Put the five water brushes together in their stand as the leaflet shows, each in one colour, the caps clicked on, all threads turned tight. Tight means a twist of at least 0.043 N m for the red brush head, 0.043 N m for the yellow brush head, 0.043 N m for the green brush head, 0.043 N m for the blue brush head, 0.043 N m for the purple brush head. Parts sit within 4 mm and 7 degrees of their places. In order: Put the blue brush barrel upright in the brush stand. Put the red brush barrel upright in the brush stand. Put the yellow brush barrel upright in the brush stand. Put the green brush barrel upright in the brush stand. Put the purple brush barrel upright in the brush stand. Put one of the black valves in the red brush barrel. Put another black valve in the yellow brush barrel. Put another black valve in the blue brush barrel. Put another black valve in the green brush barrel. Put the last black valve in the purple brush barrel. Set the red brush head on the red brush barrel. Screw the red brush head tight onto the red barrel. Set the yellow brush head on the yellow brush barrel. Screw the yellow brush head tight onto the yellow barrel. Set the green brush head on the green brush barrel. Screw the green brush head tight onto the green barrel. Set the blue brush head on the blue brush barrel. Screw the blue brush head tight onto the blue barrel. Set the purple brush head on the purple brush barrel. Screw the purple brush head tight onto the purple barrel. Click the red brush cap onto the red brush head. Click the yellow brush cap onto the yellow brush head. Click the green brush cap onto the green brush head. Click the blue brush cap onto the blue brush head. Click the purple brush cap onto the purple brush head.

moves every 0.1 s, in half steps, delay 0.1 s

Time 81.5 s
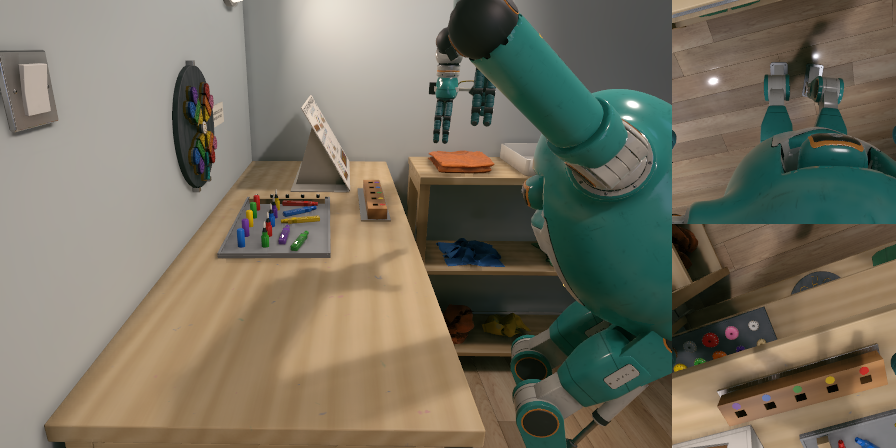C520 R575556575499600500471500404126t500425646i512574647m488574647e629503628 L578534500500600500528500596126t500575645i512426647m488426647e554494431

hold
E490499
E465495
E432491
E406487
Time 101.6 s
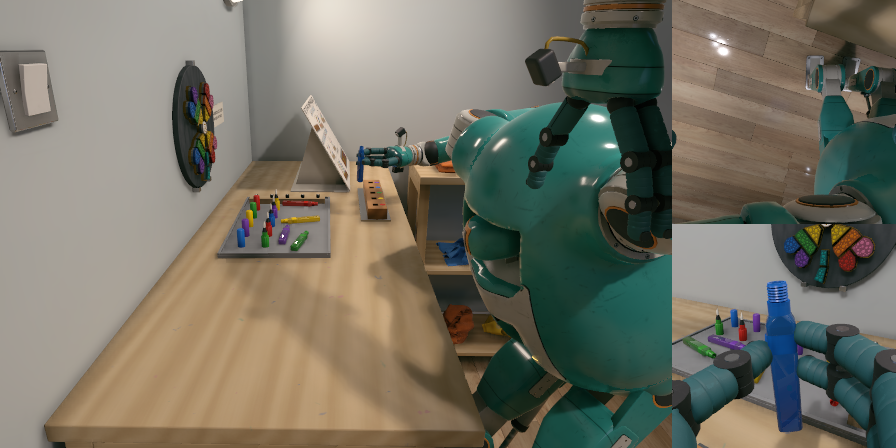C520 R523574576409499459459493591012t500485645i512513646m488514646e629548557 L562534358500600500474500597126t500575645i512426647m488426647e600513305

R567480580495546498500
R565484570495542498500
R559488558496536499500e535498456
R543496544496528499500e525506468
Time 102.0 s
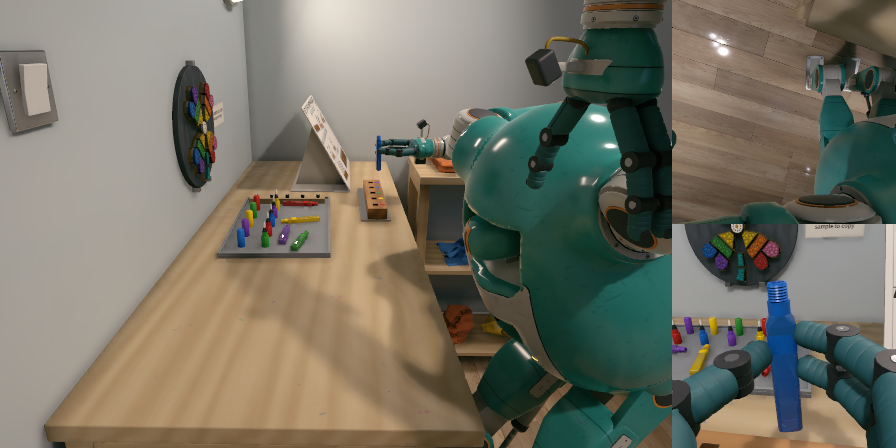C520 R537571593401500490490498599012t500485645i512513646m488514646e639544546 L562534358500600500474500597126t500575645i512426647m488426647e600513305

R521506529497518499500
R503510516500510500500
R500506506
R501502502500502500500
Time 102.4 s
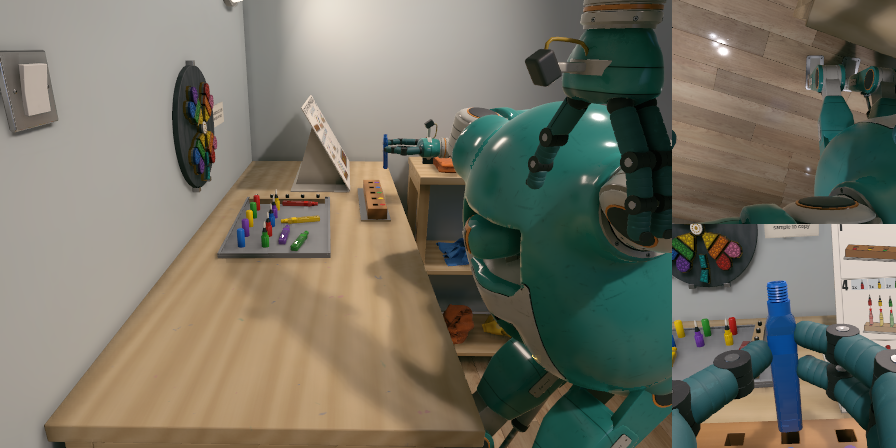C520 R541572599400500502502499600012t500485645i512513646m488514646e642545542 L562534358500600500475500597126t500575645i512426647m488426647e600513305

hold
hold
R494506500
R485514499498500501500
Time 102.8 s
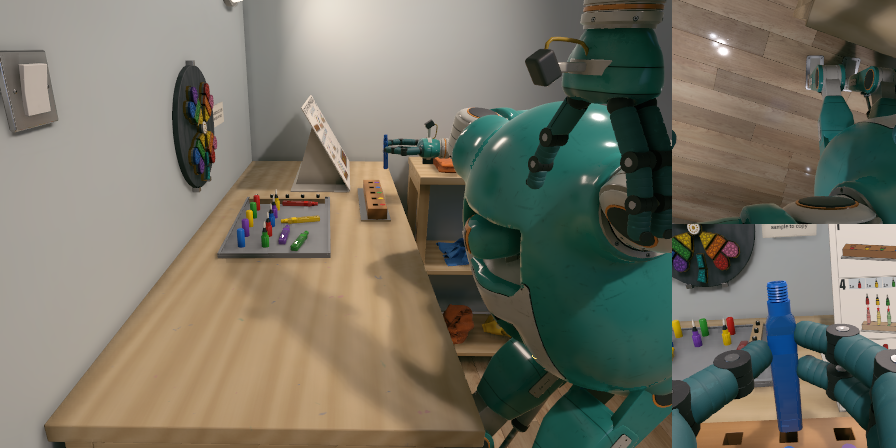C520 R541572599400500502502499600012t500485645i512513646m488514646e643546542 L562534358500600500474500597126t500575645i512426647m488426647e600513305

R477522500496498501500
R473528501496498501500
R471532502496500501500
R473530501496500499500
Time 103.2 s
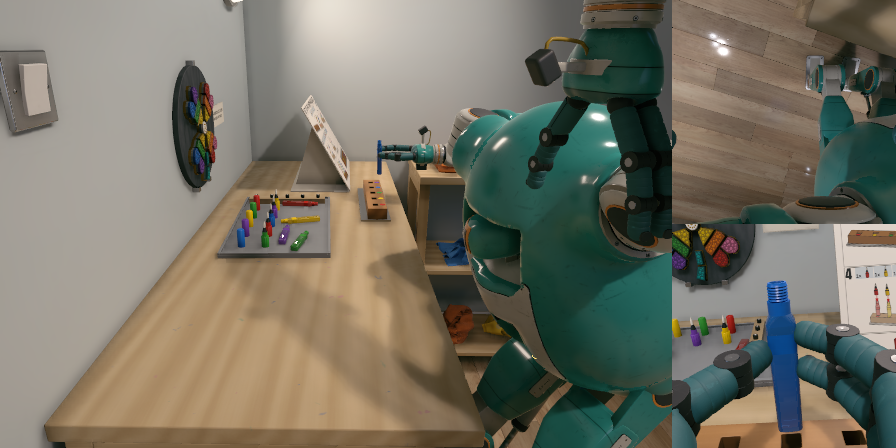C520 R536577599400499501501502600012t500485645i512513646m488514646e640549545 L562534358500600500474500597126t500575645i512426647m488426647e600513305

R478524499
R485516499
R491508499
hold
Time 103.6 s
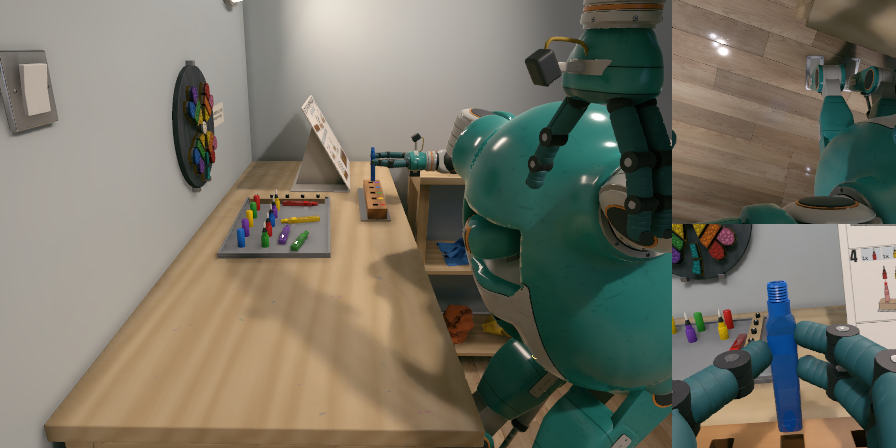C520 R532581599400499501501503600012t500485645i512513646m488514646e638553548 L562534358500600500474500597126t500575645i512426647m488426647e600513305

R500500500
Rm500489497
R500500500498500501500
R503504501499500503500
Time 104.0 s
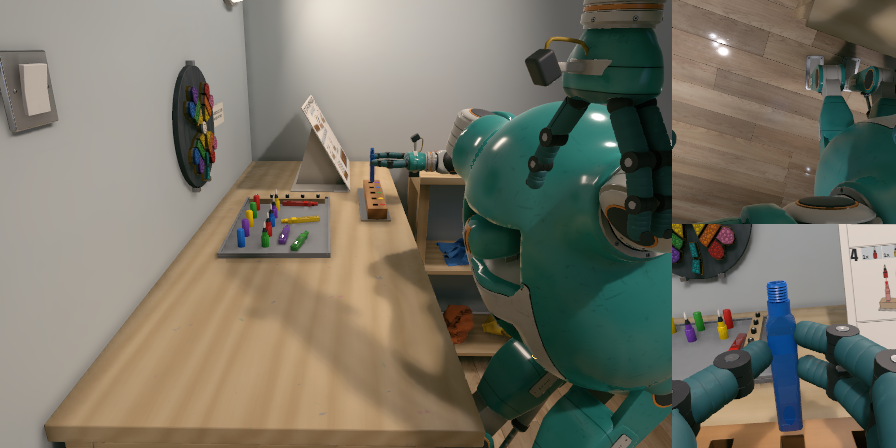C520 R532581599400499501501503600012t500485645i512513646m488514646e638554548 L562534358500600500474500597126t500575645i512426647m488426647e600513305

R503508501
R503510501501500502500
R500512500
R500512500
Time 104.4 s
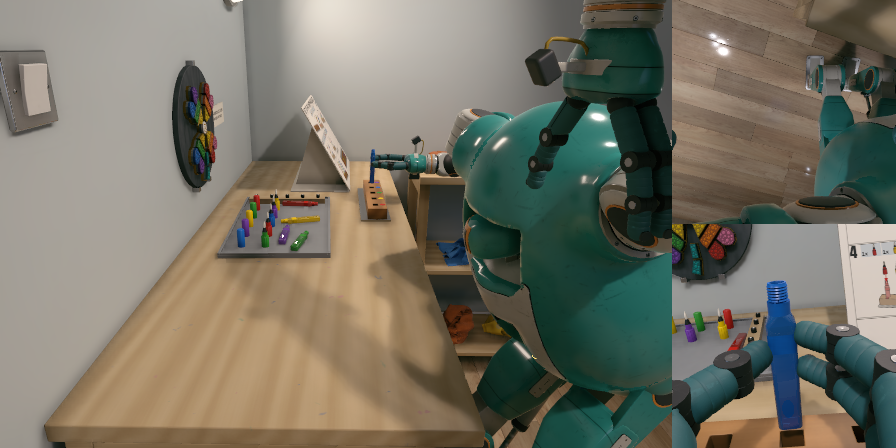C520 R532583599400498501501504600012t500485645i512513646m488514647e638555548 L562534358500600500474500597126t500575645i512426647m488426647e600513305

R500512500
R500512500
R500512500
R500512500
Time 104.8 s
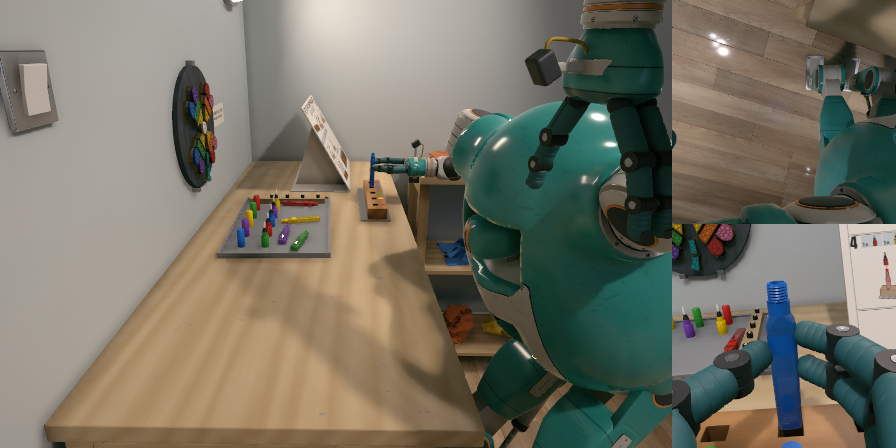C520 R532586599400498501501504600012t500485645i512513646m488514647e637557548 L562534358500600500474500597126t500575645i512426647m488426647e600513305

R500512500
R500510500
R500510500
R500512500t500514494m500488495
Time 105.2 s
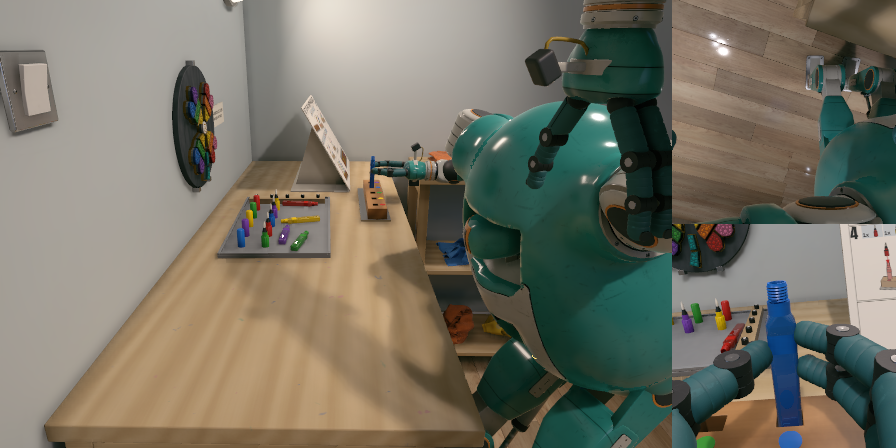C520 R532588599400498501501504600012t500485645i512513646m488514647e637559548 L562534358500600500474500597126t500575645i512426647m488426647e600513305

R500512500
R500512500
R500512500
R500512500
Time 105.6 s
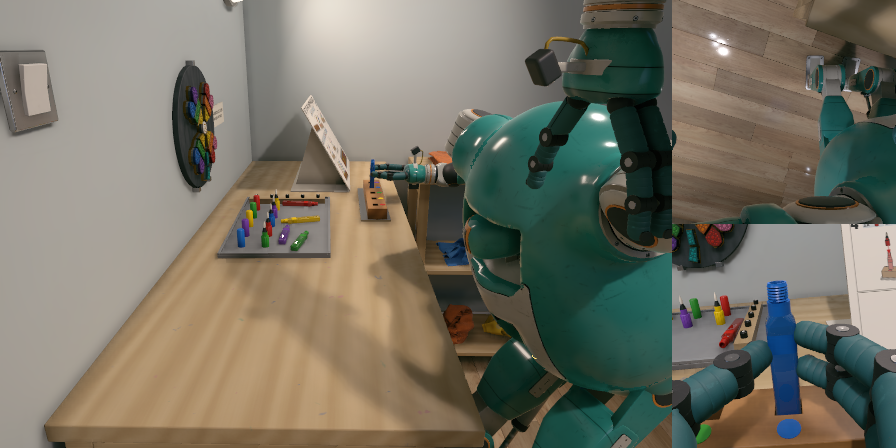C520 R532591599400498501501504600012t500485645i512513646m488514646e636560548 L562534358500600500474500597126t500575645i512426647m488426647e600513305

R500510500
R500510500
R500512500
R500510500
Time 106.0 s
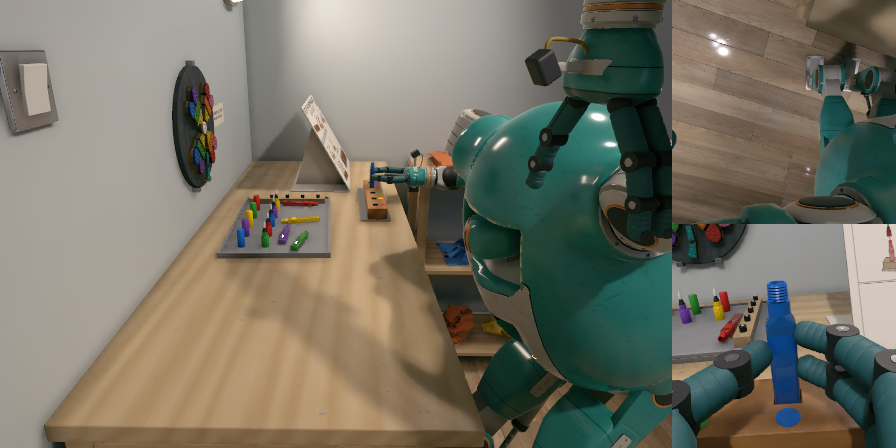C520 R532593599400498501501504600012t500485645i512513646m488514646e636562548 L562534358500600500474500597126t500575645i512426647m488426647e600513305

hold
hold
Rt500508497i500493497m500493497
Rt500501500i500499500m500499500
Rt500499500i500501500m500501500
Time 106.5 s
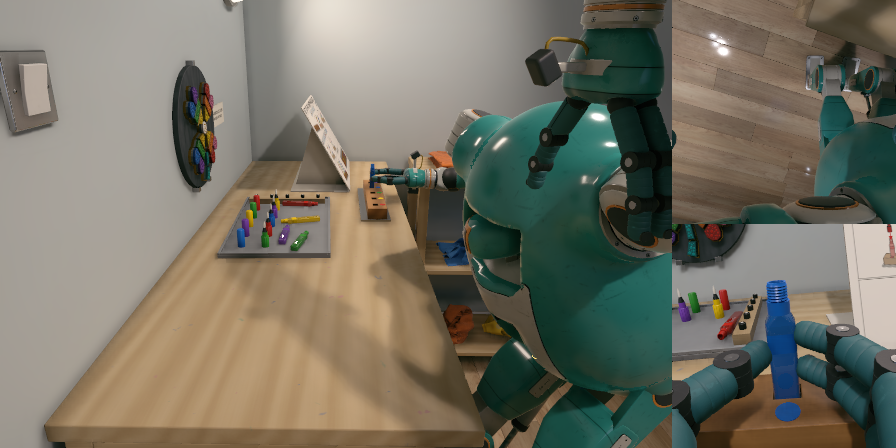C520 R532594599400498501501504600012t500484645i512513646m488514646e636563548 L562534358500600500474500597126t500575645i512426647m488426647e600513305

Rt500498500i500503500m500503500
Rt500497500i500504500m500504500
Rt500494500i500507500m500507500
Ri500506500
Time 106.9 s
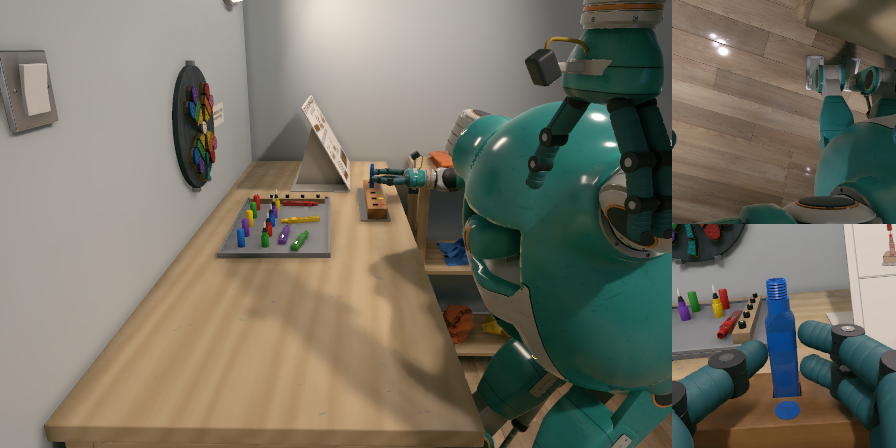C520 R532594599400498501501504600019t500481645i512517647m488518647e636563548 L562534358500600500474500597126t500575645i512426647m488426647e600513305

hold
R500500500i500502500
hold
R504498501
R515492501
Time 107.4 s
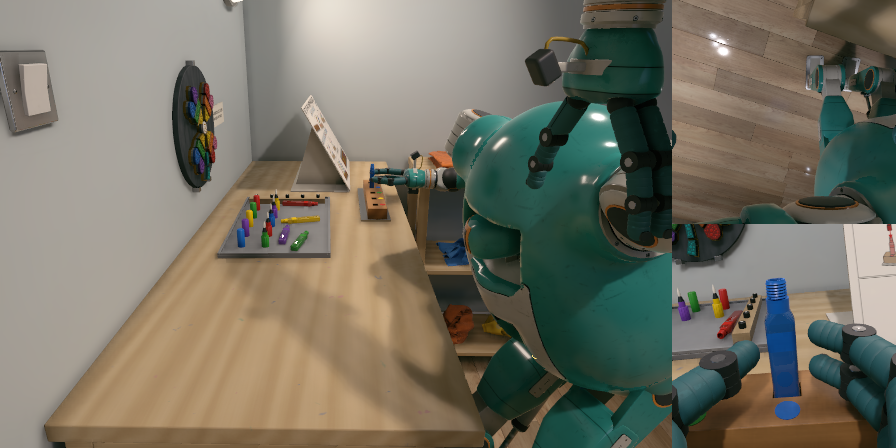C520 R532594599400498501501504600029t500477645i512522647m488523647e636563548 L562534358500600500474500597126t500575645i512426647m488426647e600513305

R528482501500496500500
R542472498503490501500e511476494
R546460492504478501500e506466500
R544444480506464500500
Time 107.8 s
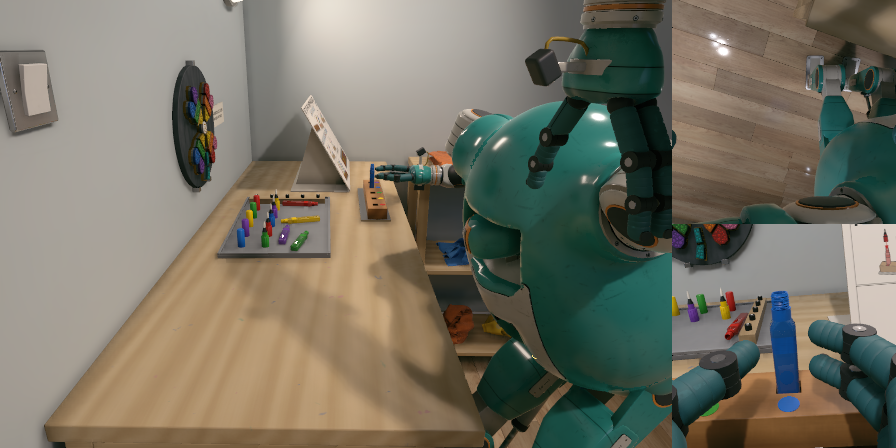C520 R537591599400498498498503600029t500477645i512522647m488523647e637559547 L562534358500600500474500597126t500575645i512426647m488426647e600513305

R525434468509454495500
R501436461512452485500
R479446459517452475500
R465458460522454471500
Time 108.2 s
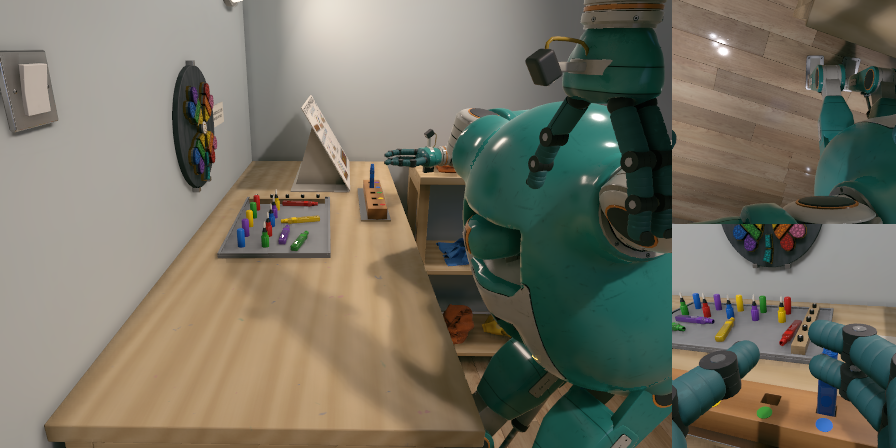C520 R543578592405504469468498595029t500477645i512522647m488523647e634545552 L562534358500600500474500597126t500575645i512426647m488426647e600513305

R457470462524456470500e445428536
R454478465526458472500e448458533
R451488470529460473500e448478533
R448498474531460474500e442484533
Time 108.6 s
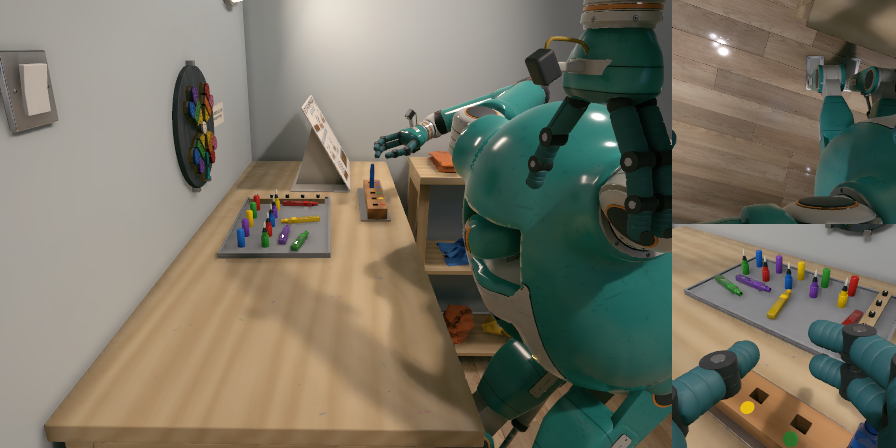C520 R535571583424531443438493578029t500477645i512522647m488523647e623530560 L562534358500600500475500597126t500575645i512426647m488426647e600513305

R448508478534460477500e435484533
R449516482538462480500e433486532
R450520486538462482500e434494530
R449526488540462486500e440512528
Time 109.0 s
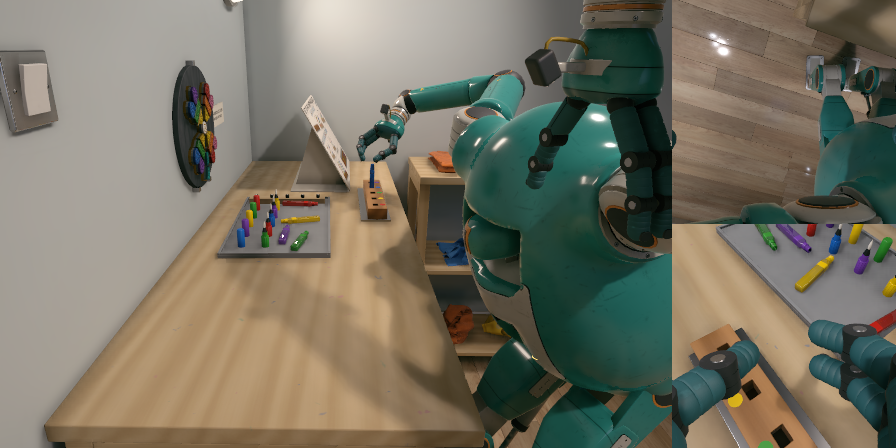C520 R524573578450558436417488554029t500477645i512522647m488523647e610526568 L562534358500600500474500597126t500575645i512426647m488426647e600513305

R451528492541462490500e442528527
R451530492542464492500e442540527
R451530494543464495500e443528520
R449532495544462499500e446518515
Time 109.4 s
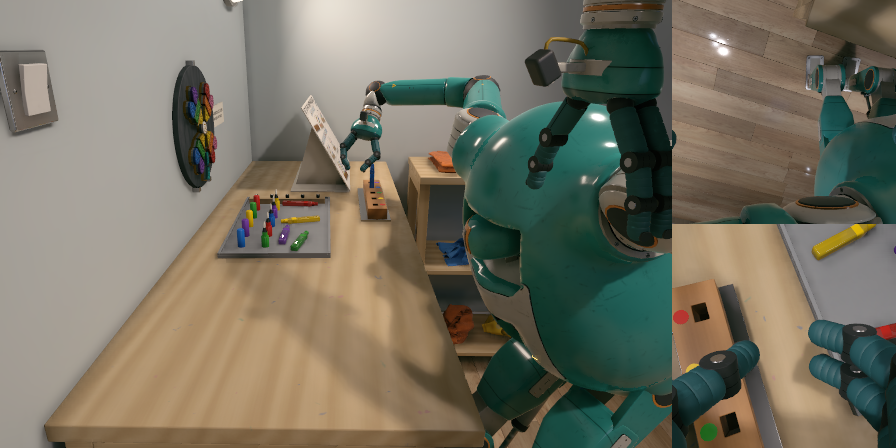C520 R514580576473580446404485525029t500477645i512522647m488523647e597532574 L562534358500600500474500597126t500575645i512426647m488426647e600513305

R449532493543462502500e449516512
R445530494543462508500e454506508
R440528493540462511500e460510506
R435524491539462514500e460518506
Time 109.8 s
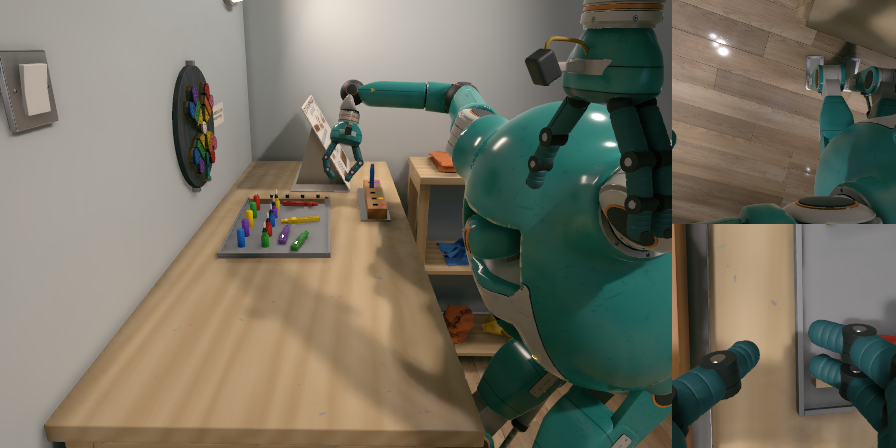C520 R503587576484594469402480491029t500477645i512522647m488523647e585535577 L562534358500600500474500597126t500575645i512426647m488426647e600513305

R428520489532458518500
R421518487521456518500
R419514488512456515500
R429516491503462509500
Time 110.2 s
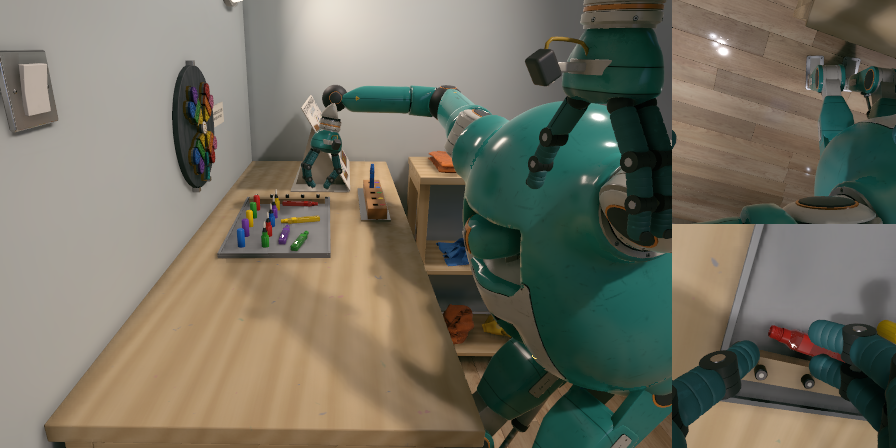C520 R488591574479597485413475457029t500477645i512522647m488523647e574537577 L562534358500600500475500597126t500575645i512426647m488426647e600513305

R447518493498470507500
R471522495498482505500
R489520498499490503500
hold
